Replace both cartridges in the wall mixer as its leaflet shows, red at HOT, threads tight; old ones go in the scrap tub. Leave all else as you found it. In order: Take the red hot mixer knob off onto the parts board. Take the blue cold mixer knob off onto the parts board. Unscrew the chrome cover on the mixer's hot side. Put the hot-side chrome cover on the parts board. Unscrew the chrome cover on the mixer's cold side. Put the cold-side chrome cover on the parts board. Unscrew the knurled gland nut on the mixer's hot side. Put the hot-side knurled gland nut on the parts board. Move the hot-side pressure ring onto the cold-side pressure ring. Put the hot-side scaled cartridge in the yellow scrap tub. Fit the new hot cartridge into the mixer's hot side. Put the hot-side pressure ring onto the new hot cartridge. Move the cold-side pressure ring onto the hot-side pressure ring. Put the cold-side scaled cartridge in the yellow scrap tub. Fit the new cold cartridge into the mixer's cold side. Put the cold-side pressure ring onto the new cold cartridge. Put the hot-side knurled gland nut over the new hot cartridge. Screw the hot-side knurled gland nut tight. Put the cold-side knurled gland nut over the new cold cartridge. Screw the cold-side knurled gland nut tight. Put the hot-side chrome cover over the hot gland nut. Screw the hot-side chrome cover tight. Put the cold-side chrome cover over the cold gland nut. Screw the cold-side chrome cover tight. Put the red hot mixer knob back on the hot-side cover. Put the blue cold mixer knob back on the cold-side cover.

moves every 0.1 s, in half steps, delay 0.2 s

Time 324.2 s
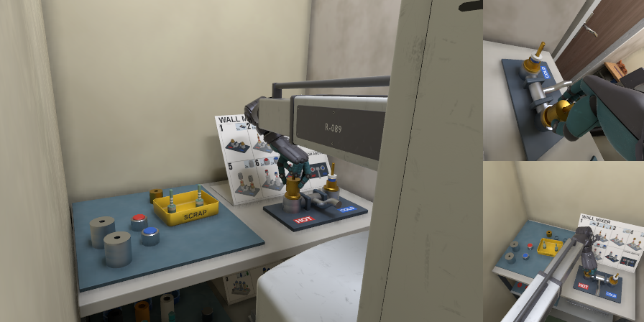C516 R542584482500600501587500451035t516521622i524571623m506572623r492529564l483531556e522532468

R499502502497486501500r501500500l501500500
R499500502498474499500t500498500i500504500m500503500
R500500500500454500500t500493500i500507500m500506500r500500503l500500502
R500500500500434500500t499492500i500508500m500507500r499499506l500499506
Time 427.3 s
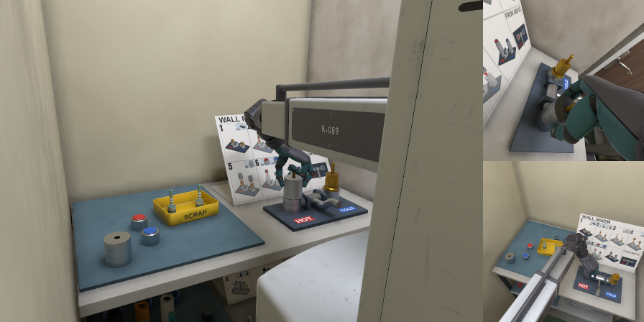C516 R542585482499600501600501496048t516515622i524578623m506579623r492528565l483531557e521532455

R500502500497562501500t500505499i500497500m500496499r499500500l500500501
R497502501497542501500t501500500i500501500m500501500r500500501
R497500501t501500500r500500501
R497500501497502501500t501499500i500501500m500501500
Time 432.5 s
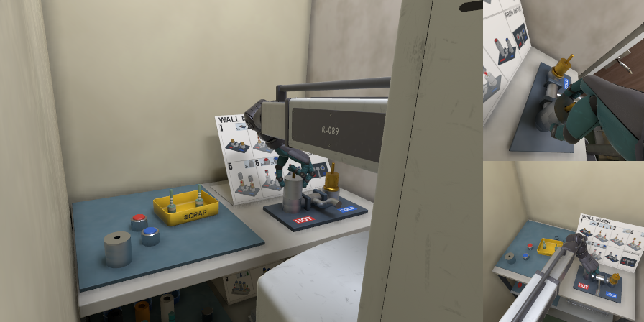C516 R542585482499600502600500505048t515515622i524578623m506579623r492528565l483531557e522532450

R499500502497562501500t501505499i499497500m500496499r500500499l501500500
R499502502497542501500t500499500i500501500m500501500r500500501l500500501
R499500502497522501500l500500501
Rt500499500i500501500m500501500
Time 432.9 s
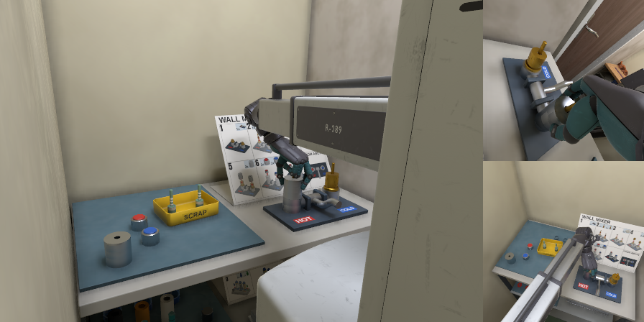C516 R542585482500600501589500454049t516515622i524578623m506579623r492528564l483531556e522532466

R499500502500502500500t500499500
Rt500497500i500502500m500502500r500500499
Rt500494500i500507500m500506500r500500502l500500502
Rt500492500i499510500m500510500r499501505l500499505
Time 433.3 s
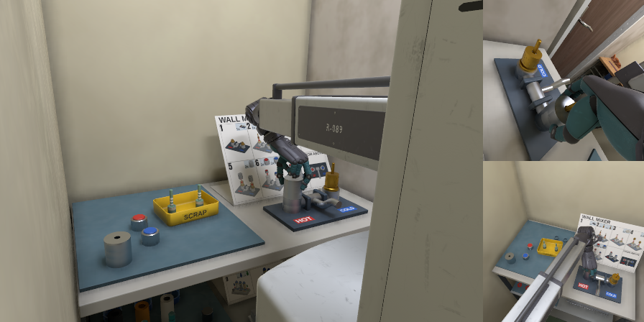C516 R542585482500600500585500448052t515513622i525580623m506581623r492528565l483531557e522532469

Rt500495500i499508500m500507500r499501506l500501509
R502500501500498500500i499503500m500503500l500500506
R502500501500496500500r500501503
R502500501500488500500r500501503l500500502
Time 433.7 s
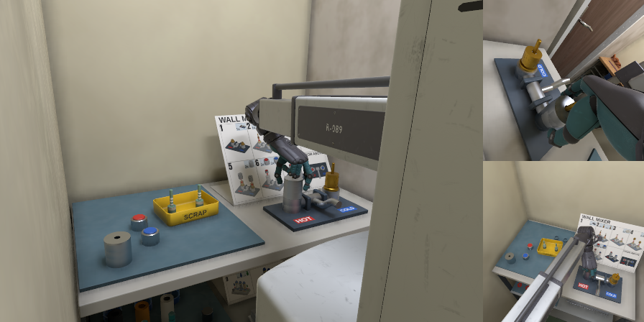C516 R542585482500600500586500449069t515506622i524590623m506590623r492529572l483531564e522533469

R500500500500480500500r500501503l500501503
R499502502500462500500r500501503
R499502502500440500500r500501503l500501502
R500500500500422500500l500501502
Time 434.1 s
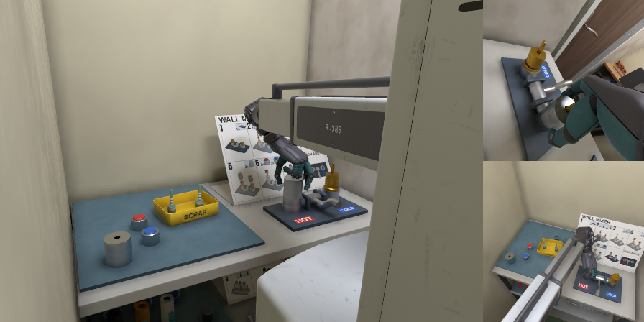C516 R542585482500600500591500458068t515506622i523589623m506589623r492530575l482531566e522532467

R500500500500410500500l500501504
R498500499500402500500
R498500499503398499500l500500502
R498500499503398499500l500500501
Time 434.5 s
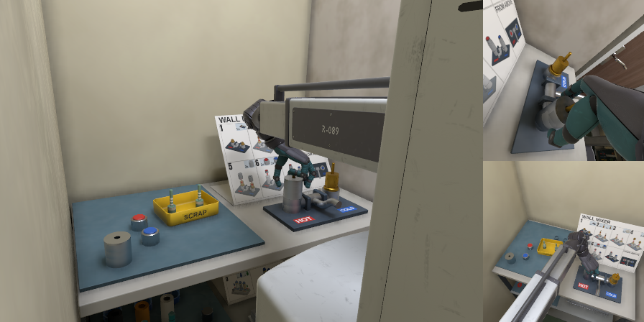C516 R542585482500600499597501524068t515506622i523589623m506589623r492531578l482532570e523532449

R498498499502400501500
R500498500502400501500
R500500500503400502500
R500500500503400502500
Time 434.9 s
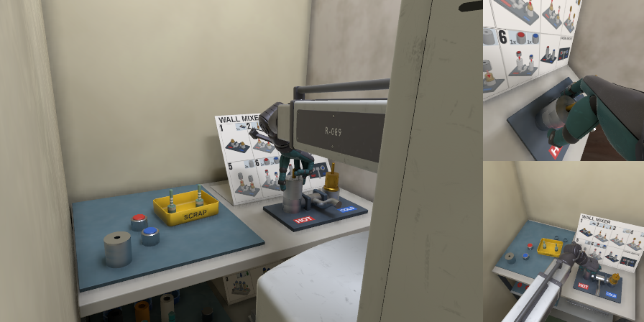C516 R541585482501600499556501583068t515506622i523589623m506589623r492531578l482532570e534532434

R503498499502400501500
R504498500501400503500
R503498502501400503500
R502498501501400503500
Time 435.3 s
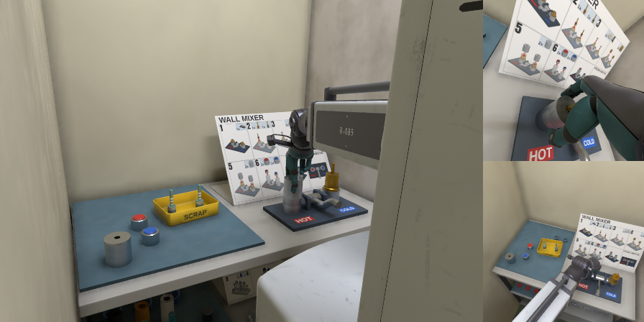C516 R541585481501600499487501599068t515506622i523589623m506589623r492531578l482532570e550532430

R502500501501400503500i500501500
R502500504501398503500t500504500i500498500m500496500
R502500504500398504500t500505500i500497500m500495500
R501498503498406503500i500495500
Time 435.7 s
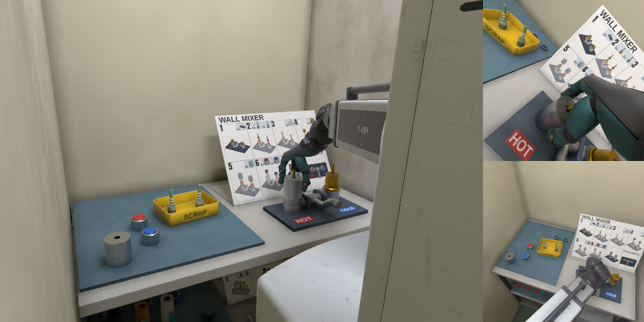C516 R542585481502600500431501572068t515506622i523589623m506589623r492531578l482532570e561532437

R502498501499414502500t500503500i500495500m500495500
R502500501499432502500i500494500m500495500
R501500503497454501500t500502500i500494500m500495500
R501500503497476501500t500502500i500495500m500494500
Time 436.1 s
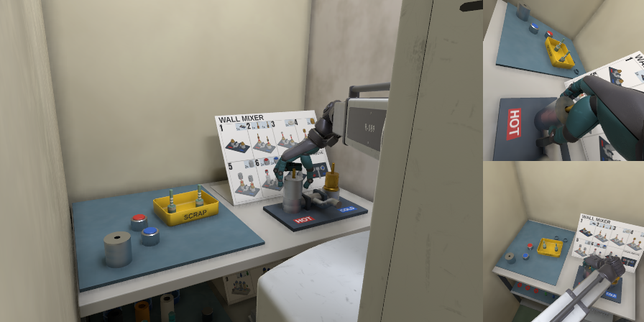C516 R542585481500600501400500510056t515511622i523583623m506582623r492531578l482532570e568532457

R502500501497490501500t500503500i500495500m500494500
Rt499503500i500495500m500499500
Rt499504500i501500500
Ri500498500m500496499
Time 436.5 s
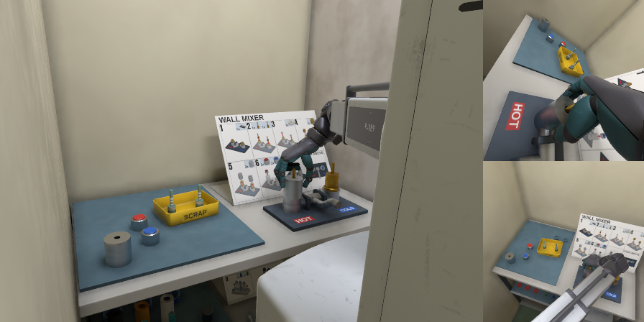C516 R542585481500600500400500499050t515513622i524578623m506580624r492531578l482532570e568532461

R502500501500504500500t501516497i499492499m500488497r500499497l501500498
R500500500500508500500t503531491i498482498m500480494r500499496l501499496
R500500500500518500500t505542483i498476495m499474491
R499500502500530500500r500499496l501499496
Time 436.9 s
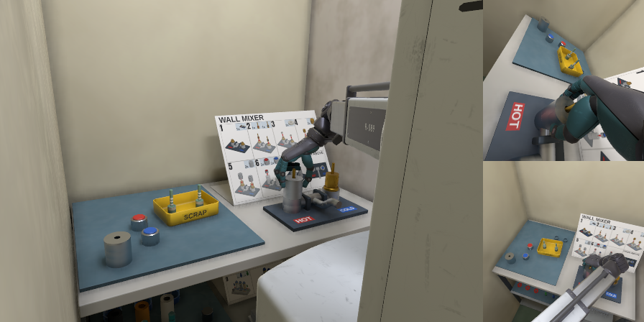C516 R542585481500600500400500500048t515515622i524578623m506579623r492531577l482532569e568532461

R499500502500542500500t505543483i497476495m499473491r500499496l502500496
R499500502500552500500r500499496
R500500500500558500500r500499496l501500496
R502500501502560501500t505543482r500499496l500499496
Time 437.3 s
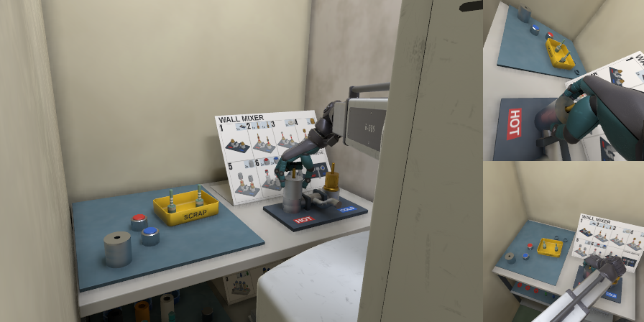C516 R542585481500600499403500525046t515516622i524577623m506578623r492530572l483531564e568532455

R501500503502560501500
R499500502500560500500r500499496l500500497
R499500502500560500500i498475495r500499496
R500500500501558498500
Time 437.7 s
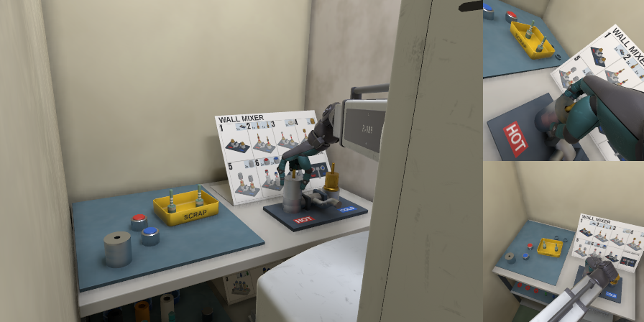C516 R542585481500600499422500563046t516516622i523577623m506578623r492529569l483530559e565532444

R500500500501558498500
R499500502500560500500r500501498l501500499
R501500503500560500500
R502500501501560498500
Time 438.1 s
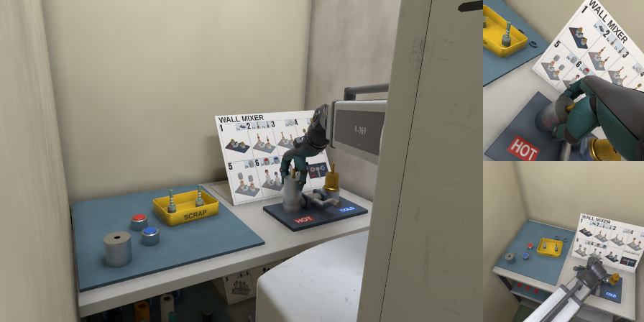C516 R541585482500600499456500590046t513517622i525577623m507579623r492528566l483531557e559532435

R502500501501552498500t510543482i496477495r499501498
R502498501500536500500
R502500501500498500500t518542482m498471490
hold
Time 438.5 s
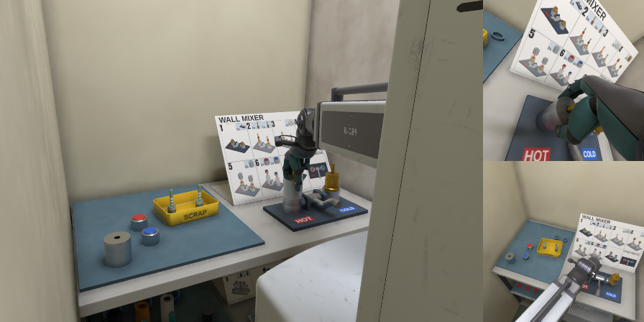C516 R541585482500600500492500600045t505517621i526575623m508579623r492529565l484531556e550532430

Rt521543482i495478495l500500501
hold
Rt520544481i494477495
Rt518542484i495479496m498474492
Rt509519496i497490499m499488497r500500499
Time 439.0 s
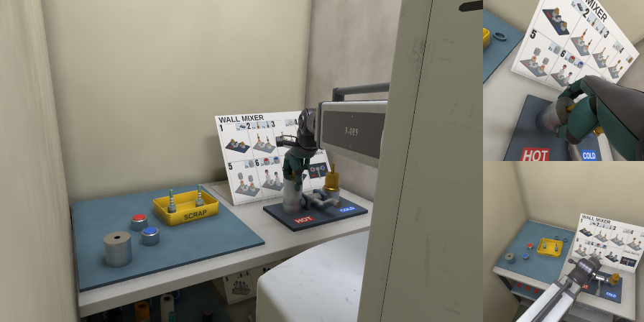C516 R541585482500600500486500599045t508517622i526575623m508579623r492529564l483531556e551532430

R502498501t499500500i501500500m501500500r501500500l501500500
Rt500499500m500501500r500499500l501500500
Ri500501500r499500500l501500500
Rt501500500m499500500r499500500l499500500
Rt501499500i499501500m500501500l499500500
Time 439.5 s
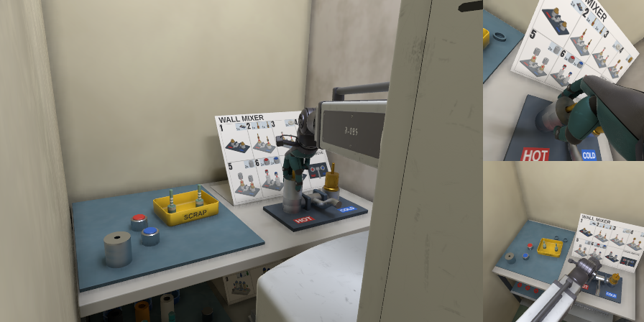C516 R541585482500600500487500599050t507514622i527577623m508582624r492528565l483531556e551532430

R499488502t502495500i499505500m500505500r500500502l500500502
R499470502t505493500i498509500m499509499r500500505l500500508
R500446500500498500500t505493500i497511500r500502509l500500506
R502428501500494500500t505497500i498506500m499504499l500501509
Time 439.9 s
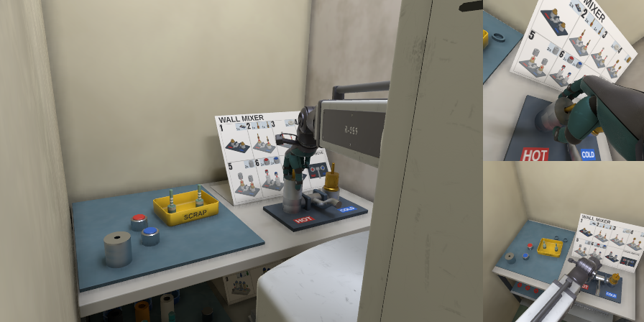C516 R541582482500600500488500599058t509511622i526582623m507586624r492529567l482531558e551529430

R494428501500490500500t503500500i499501500m499500500r500502506l500501504
R485438502500488500500m500498500r500501505l500502507
R459458494500486500500t501501500m500497500r500501503l500500504
R433478482500486500500m500497500l500501504
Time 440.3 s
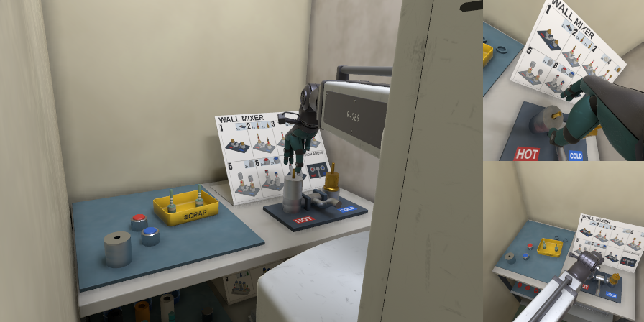C516 R540568481500600500482500598065t514508622i524587623m506589623r492531576l482532566e551518430

R411498473499486502500r500500501
R401510469499486502500
R397518469500484500500l500500501
R398520467500484500500l500500501
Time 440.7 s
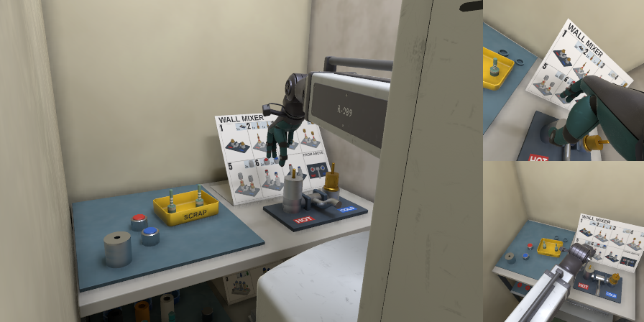C516 R525565477500600500473500596063t515508622i524587623m506587623r492531578l482532570e543516428

R397520465499486502500
R399520461499486502500
R401520458499484502500
R404522454499484502500
